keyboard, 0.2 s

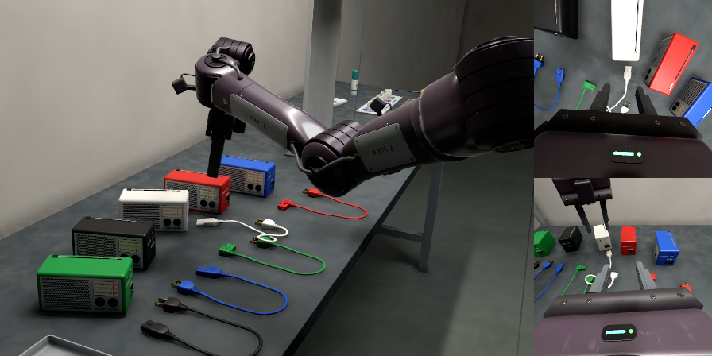R 116 388 1157, -92 34 19, 20 0 98, 46. L -83 386 1121, -14 99 0, 1 0 100, 46. Camera 1319, 2 34 94, 100 -5 0

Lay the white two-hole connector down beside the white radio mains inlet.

esc
